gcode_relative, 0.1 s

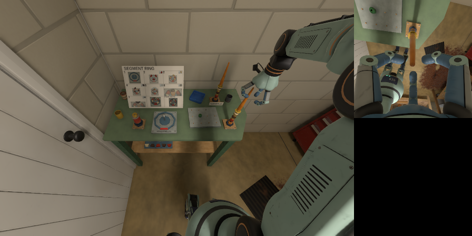R 519 -72 288, 1 0 -100, -18 -98 0, 40, tips 0 -28 132, 24 14 132, -24 15 132. Base. Camera 43 223 713, 57 10 -82, 18 -98 0

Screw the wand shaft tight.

G91 G1 X-15.4 Y-2.2 Z8.0 A-0.1 B-2.1 C0.0 S40.4
